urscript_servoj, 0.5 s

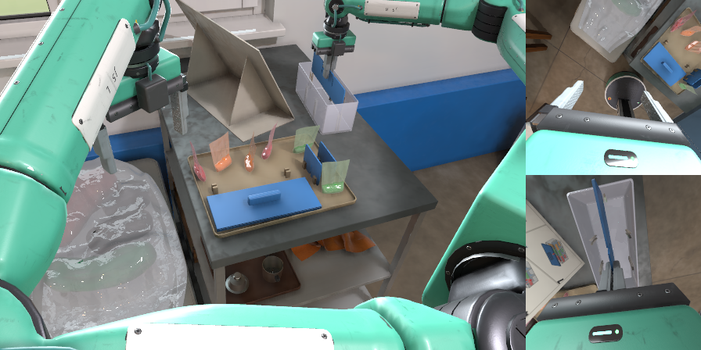R joints 95 52 -102 71 -84 83 -128, 692 -454 927, 0 0 -100, -55 -84 0, 2. L joints 114 51 -90 104 -71 104 -125, 538 266 1160, 0 0 -100, 0 -100 0, 110. Torso joints 603. Base. Camera 127 510 1530, 46 -57 -68, -75 -66 5
servoj([1.6566, 0.9022, -1.7860, 1.2384, -1.4724, 1.4446, -2.2374]) # right
rq_move(250) # right
servoj([1.9881, 0.8912, -1.5668, 1.8095, -1.2331, 1.8227, -2.1792]) # left
rq_move(0) # left
set_torso([0.603])
set_base([0.000, 0.000, 0.0000])

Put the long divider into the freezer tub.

servoj([1.5552, 0.8877, -1.7923, 1.2151, -1.4987, 1.3424, -2.2412]) # right
rq_move(255) # right
servoj([1.9877, 0.8917, -1.5669, 1.8103, -1.2332, 1.8224, -2.1791]) # left
set_base([0.000, 0.000, -0.0001])
